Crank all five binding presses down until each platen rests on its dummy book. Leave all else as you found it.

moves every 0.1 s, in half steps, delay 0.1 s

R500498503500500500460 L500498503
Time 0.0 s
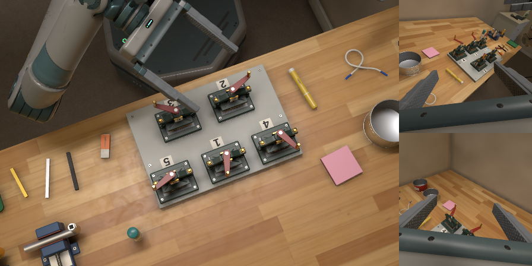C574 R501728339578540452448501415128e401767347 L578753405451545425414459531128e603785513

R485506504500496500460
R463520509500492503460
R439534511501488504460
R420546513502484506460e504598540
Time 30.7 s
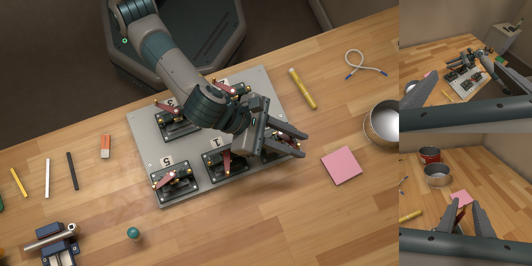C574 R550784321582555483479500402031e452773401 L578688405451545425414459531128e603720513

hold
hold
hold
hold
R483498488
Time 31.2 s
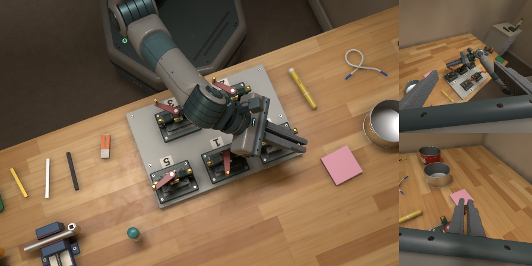C574 R550784321582555483480500402007e452773401 L578688405451545425414459531128e603720513

R463498476
R433498474e463498486
R414498489e449502500
R405498520e436512526
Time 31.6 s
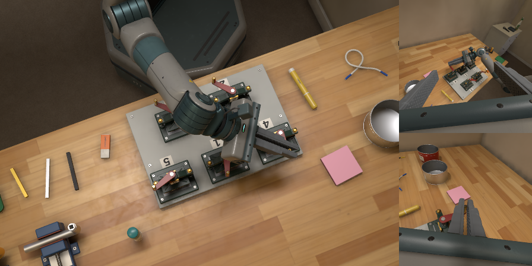C574 R541784317582554483480500402007e446773400 L578688405451545425415459531128e603720513

R411498552e431518548
R434498581e444524571
R466498602e464524583
R509498606e494522582
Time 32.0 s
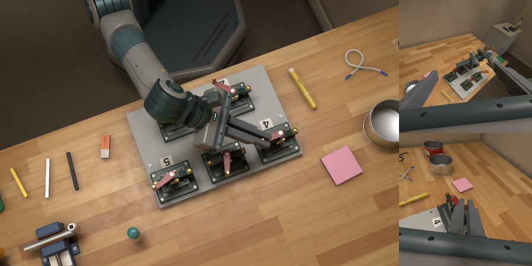C574 R529784328582555482479500402007e436776411 L578688405451545425414459531128e603720513

R546498599e522518569
R581498571e552512543
R602498541e577506515
R607498496e586496479
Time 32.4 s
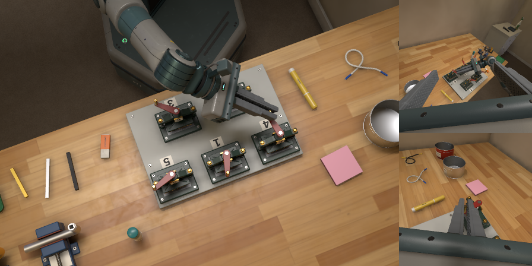C574 R539784342582555483479500402007e442779420 L578688405451545425414459531128e603720513

R600498455e585486452
R570498421e566478429
R536498401e546472417
R494498397499500498500e514472419
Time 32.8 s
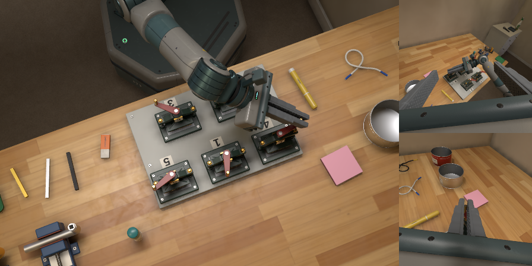C574 R554784331582555483480500402007e454776409 L579688405451545425415459531128e603720513

R456498404e486476429
R421498428e458486451
R399498458e438496478
R393498501e426506511
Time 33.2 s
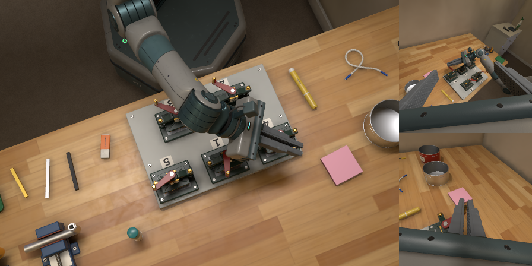C574 R543785317582554483480500402007e448773400 L578688405451545425414459531128e603720513

R399498538e426514539
R424498574e438522566
R454498596e456524582
R496498606e484524582
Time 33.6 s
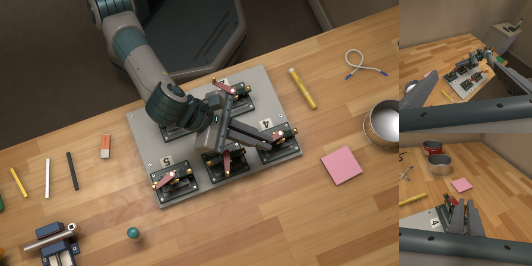C574 R529785327582554483479500402007e437776410 L578688405451545425414459531128e603720513

R533500602e512520575
R571500582e544514552
R597500553e570508526
R607500509e585498491
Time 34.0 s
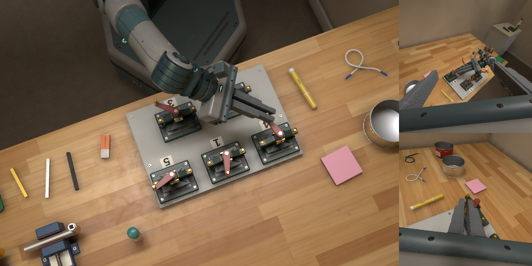C574 R538785342582555483479500402007e441779421 L578688405451545425414459531128e603720513

R606500469e587490461
R580500430e572480434
R550500406e553474419
R507500397e525472416
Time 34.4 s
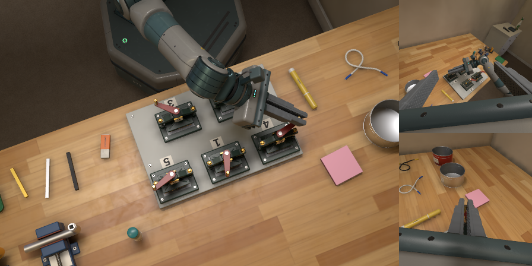C574 R553785333582555483480500402007e454776411 L579688405451545425415459531128e603720513

R468500400e497474423
R432498419e468482444
R406498447e445490467 L500498503
R393498489e430502500
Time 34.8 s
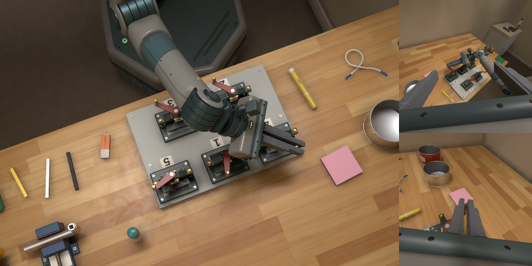C574 R545785318582554483480500402007e450773401 L578688405451545425414459531128e603720513

R395498526e426512529
R415500563e434520558
R442500591e448524576
R483500603e475524584
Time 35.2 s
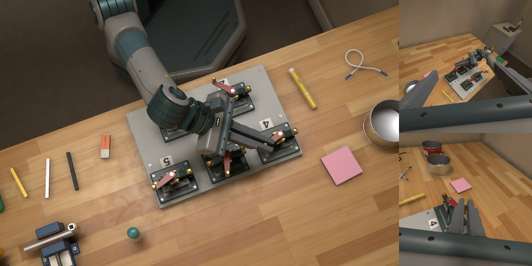C574 R530785325582554483480500402007e438776409 L578688405451545425414459531128e603720513

R521500606e503522580
R560500588e536516561
R590500564e563510537
R606500523e581500502
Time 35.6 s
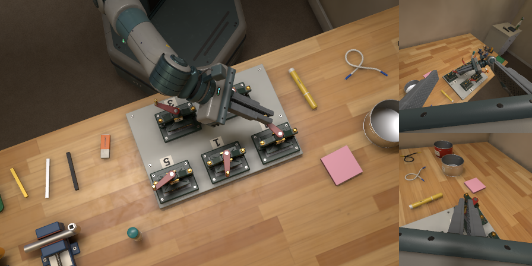C574 R536786341582555483479500402007e441779421 L578688405451545425414459532128e603720513

R609500482e587492471
R589500441e576482441
R561500413e560476421
R520500404e533474420
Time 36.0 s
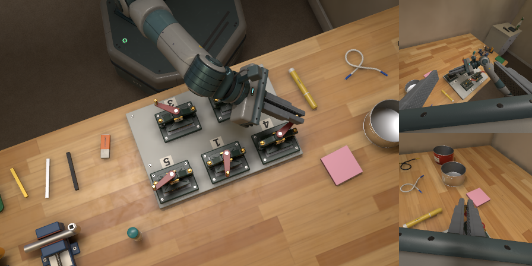C574 R553786334582554483480500402007e454777413 L579688405451545425415459531128e603720513

R490500408e511474427
R467500427e492480445
R461498449e484488461
R470498473
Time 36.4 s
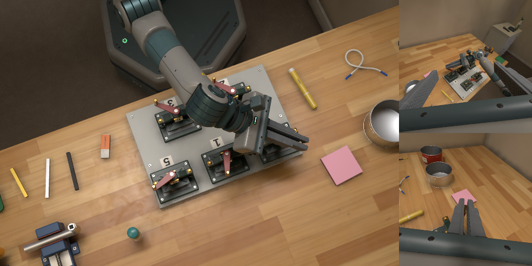C574 R550786321582554483480500402007e454773403 L578688405451545425414459531128e603720513

R483498488
hold
R489498493 L496498501
R488498492 L493498498
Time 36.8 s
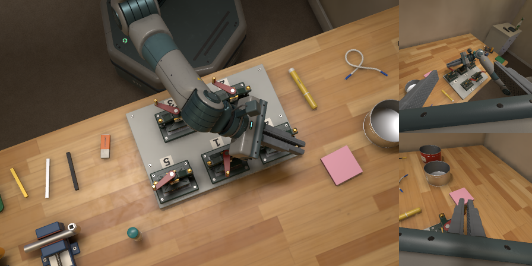C574 R549786320583554484481500402007e453773402 L579688406451545425415459531128e603720513

hold
R488498492
R489498493
R489498493498502501511
hold
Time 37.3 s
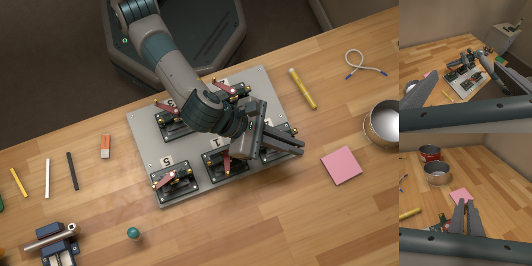C574 R549786320583554484481500402007e453773402 L578688405451545425415459531128e603720513

hold
hold
R500496500500502500514 L501498504
R503474503
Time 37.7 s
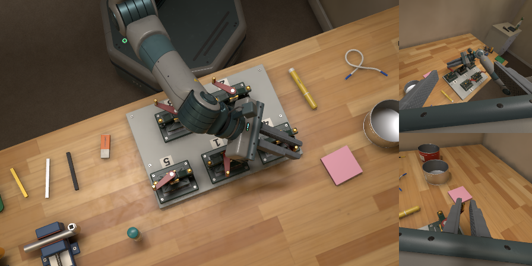C574 R548786319582554483480500402031e452773402 L578688405451545425415459531128e603720513

R502448506500504500500 L501498504
R476432499 L497498503
R446436487500506500500e481494482
R409456473500506500500e458494483 L497498503
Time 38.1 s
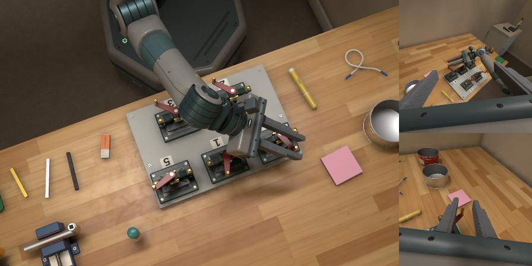C574 R546778319582554481478500402032e451773400 L578688405451545425414459531128e603720513

R387476462500508500500e443496487
R372490457500508500500e427494487
R370496456500508500500e426494488
R381502460500508500500e433492490
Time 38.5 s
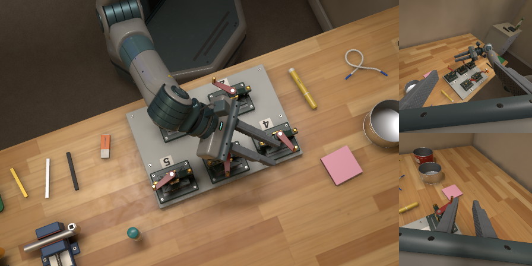C574 R527774312581554478473500404032e439772398 L578688405451545425414459531128e603720513

R399512464e447494494
R429528473501506502500
R461542480
R487544490498504501500
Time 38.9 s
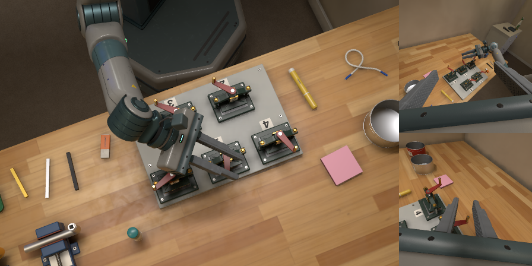C574 R511777306580555475470500405032e432771398 L578688405451545425414459531128e603720513

R501538494498504501500
R503522500
hold
hold
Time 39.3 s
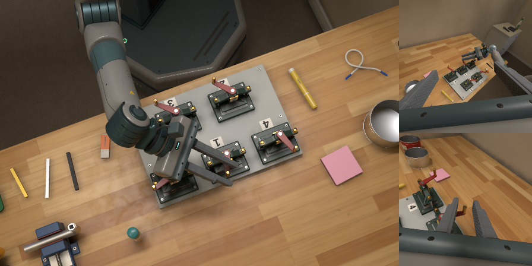C574 R510784304579555473468500405032e432772400 L578688405451545425414459531128e603720513

R500498503500500500468
hold
hold
hold
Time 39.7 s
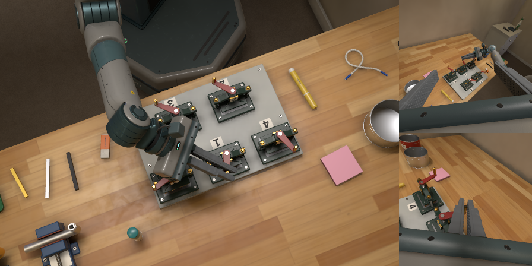C574 R510784305579555473468500405007e432772400 L578688405451545425414459531128e603720513

hold
hold
R478498505
R456498510
R436498529e461506529
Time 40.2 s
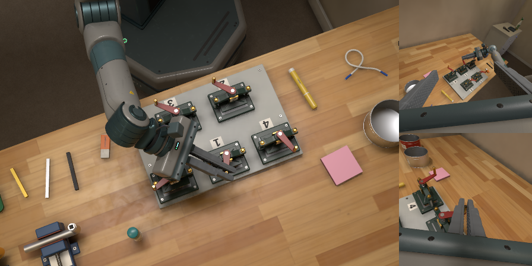C574 R507784305579555473468500405007e430772400 L578688405451545425415459531128e603720513

R432498550e458510547
R446498577e463518569
R470498596e471520582
R506498603e494522585
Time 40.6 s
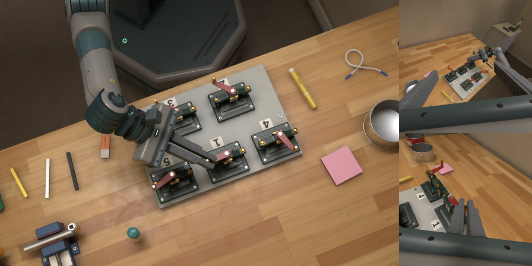C574 R498784316579555473468500405007e423775411 L578688405451545425414459531128e603720513

R539498597e516520574
R573500572e542518549
R596500546e562514522
R605500505e575508488
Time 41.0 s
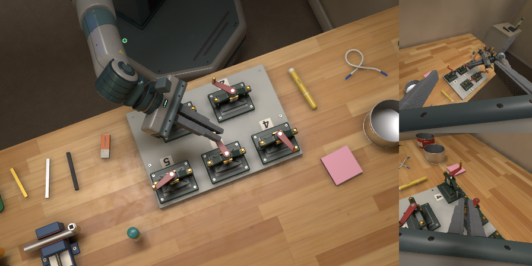C574 R507784329578556473468500405007e427778422 L578688405451545425414459531128e603720513

R600500468e577500458
R575500434e564490433
R548500413e547482418
R509500403e525476416
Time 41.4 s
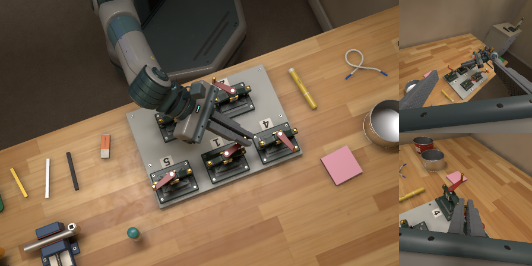C574 R522784321579556474468500405007e439777412 L578688405451545425415459531128e603720513

R475498402e501474422
R444498422e479478442
R426498447e463484463
R427498474e460490486
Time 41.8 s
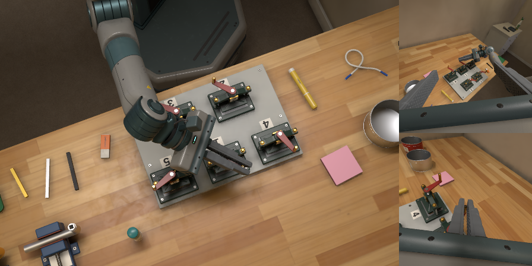C574 R516784306579555474468500405007e436773401 L578688405451545425414459531128e603720513

R438498493e465496498
R460498501
hold
R485498504
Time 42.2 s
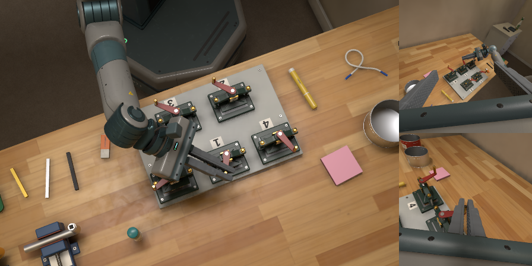C574 R509784305579555474469500405007e432772401 L579688405451545425414459531128e603720513

R485498504
R484498503
hold
hold
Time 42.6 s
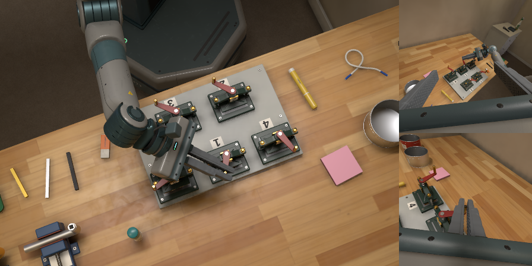C574 R509784305579555473468500405007e432772401 L578688405451545425415459531128e603720513

hold
R487498503501500502511 L498498504
hold
R495494504500500500514
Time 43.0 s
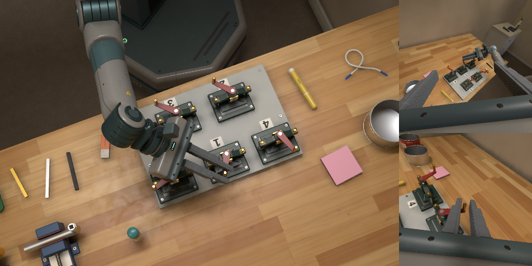C574 R507785305579555473468500405018e431772401 L578688405451545425415459532128e603720513

R504480502
R511456501498502501500
R487442497498504501500
R454442494500506500500e480492488
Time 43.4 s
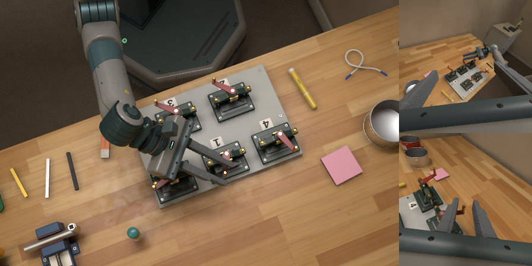C574 R508779304579555473467500405032e431772399 L579688405451545425414459531128e603720513

R407460487500508500500e458490496 L494496502
R384476483500508500500e444490501
R371490481500508500500e435488506
R371496481500508500500e435488506
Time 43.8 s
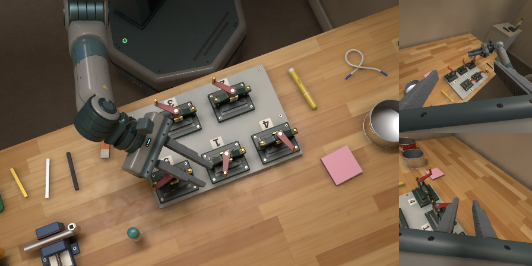C574 R490774302577555469463500407032e422770399 L578688405451545425414459531128e603720513

R380502481500508500500e444488507
R394510483500508500500
R423524485
R456540487500504500500
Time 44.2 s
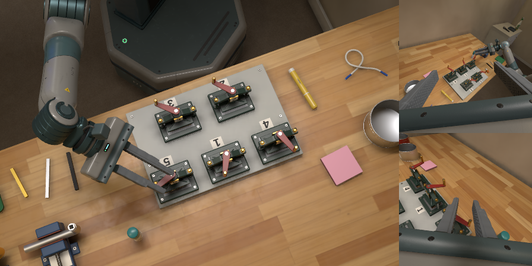C574 R471776298576555466459500409032e413768401 L578688405451545425414459531128e603720513

R482544491500504500500
R499540496500504500500
R503524500
hold
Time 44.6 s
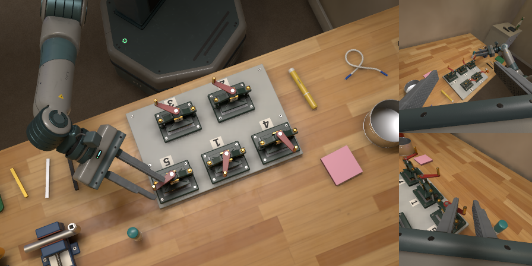C574 R469783297576555464457500410032e413769402 L578688405451545425414459531128e603720513

R500502503
R500500503500500500468
hold
hold
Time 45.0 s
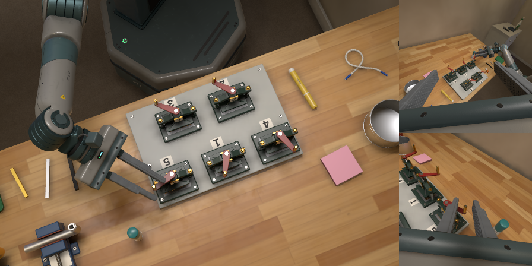C574 R469784297575555464457500410007e413769403 L578688405451545425414459531128e603720513

R500496503
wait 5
R501494504
hold
hold
hold
R489494522e500506516
R480494542e492510535
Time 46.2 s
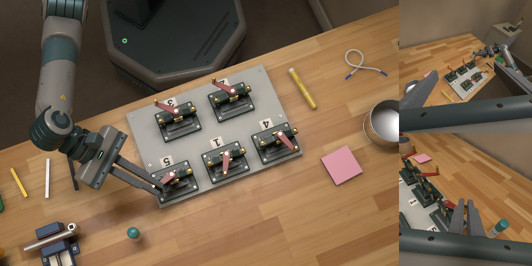C574 R469784297575555464457500410007e413769403 L578688405451545425414459531128e603720513

R480494570e488518558
R495496589e492522573
R525496595e507526579
R556496588e525524570
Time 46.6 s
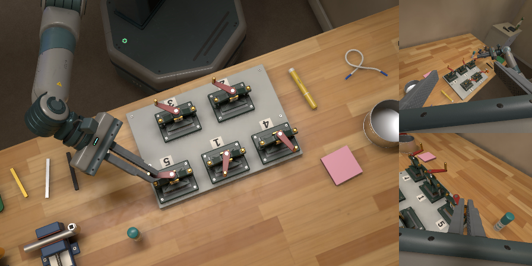C574 R467784308575555464457500410007e412773415 L578688405451545425414459531128e603720513

R585496560e545522543
R601496529e560518513
R602496490e565512476
R592496454e563502447
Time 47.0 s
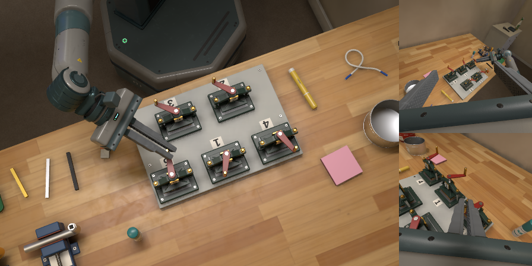C574 R481784317575556464457500410007e420776419 L578688405451545425414459531128e603720513

R565496424e548490423 L500498503
R533496407499500498500e534480411
R493496403e511472412
R457496409e491470422 L498498504
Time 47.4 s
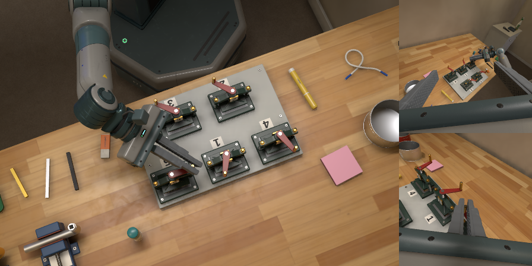C574 R491784304575556465457500410007e426773405 L578688405451545425414459531128e603720513

R425496432e469472445
R402496461e452478472
R394496503e444490507
R399496540e443500538
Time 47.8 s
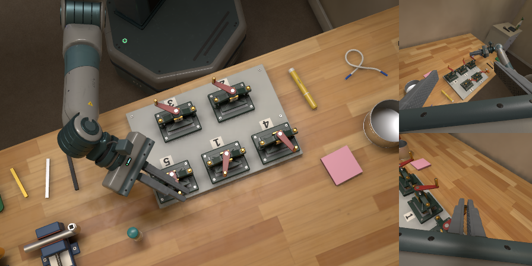C574 R479785292575555464457500410007e419769399 L578688404451545425414459531128e603720513

R424496577e453512566
R454496599e468520585
R494496607e489526588
R532496603e511526584
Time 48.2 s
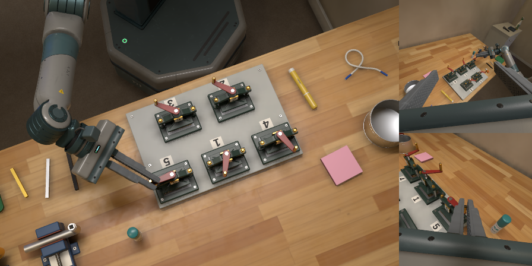C574 R466785304575555463456500410007e413772413 L578688405451545425414459531128e603720513

R567496582e532526562
R592496557e550522537
R603496517e561516499 L498498504
R602496480e566506467
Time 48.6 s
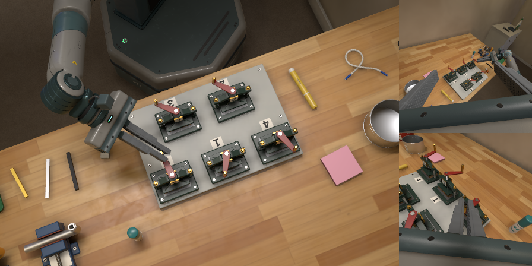C574 R477785317575556463456500410007e420776421 L578688405451545425414459531128e603720513

R583496443e559496437
R557496418
R520496404
R484496400
